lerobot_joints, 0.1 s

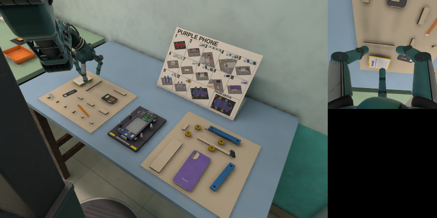R joints -32 30 60 -39 -80 -102, 523 197 70, 0 0 -100, -74 67 0, 74, tips 0 -45 152, 39 23 153, -39 22 153. Torso joints 805. Base. Camera -273 -357 719, 72 15 -68, 26 -96 6
{"j1.pos": -31.9, "j2.pos": 29.8, "j3.pos": 60.0, "j4.pos": -38.8, "j5.pos": -79.8, "j6.pos": -102.5, "grip.pos": 50, "thumb_x.pos": 0.0, "thumb_y.pos": -45.3, "thumb_z.pos": 152.4, "index_x.pos": 39.0, "index_y.pos": 22.5, "index_z.pos": 152.7, "middle_x.pos": -38.8, "middle_y.pos": 22.4, "middle_z.pos": 152.6, "t1.pos": 804.7, "forward.pos": 0.0, "left.pos": 0.0, "turn_left.pos": 0.0}

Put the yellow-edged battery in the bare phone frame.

{"j1.pos": -32.5, "j2.pos": 29.3, "j3.pos": 60.8, "j4.pos": -35.1, "j5.pos": -69.5, "j6.pos": -116.5, "grip.pos": 50, "thumb_x.pos": 0.0, "thumb_y.pos": -45.4, "thumb_z.pos": 152.4, "index_x.pos": 39.3, "index_y.pos": 22.6, "index_z.pos": 152.8, "middle_x.pos": -39.2, "middle_y.pos": 22.5, "middle_z.pos": 152.6, "t1.pos": 804.7, "forward.pos": 0.0, "left.pos": 0.0, "turn_left.pos": 0.0}
